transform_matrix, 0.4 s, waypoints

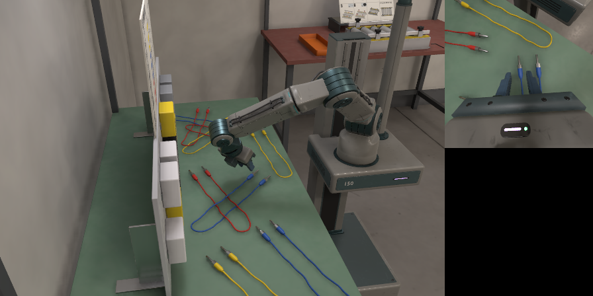R 154 -443 68, -39 41 -82, 73 69 0, 32. Base. Camera 1259 -644 821, -85 9 -52, 12 99 -2
matrix: -0.562 0.727 -0.395 0.154 0.597 0.686 0.415 -0.443 0.573 -0.003 -0.820 0.068; gripper: 0.032
base: 0.000 0.000 0.000

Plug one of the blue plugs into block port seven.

matrix: -0.575 0.708 -0.410 0.138 0.579 0.707 0.407 -0.420 0.578 -0.003 -0.816 0.014
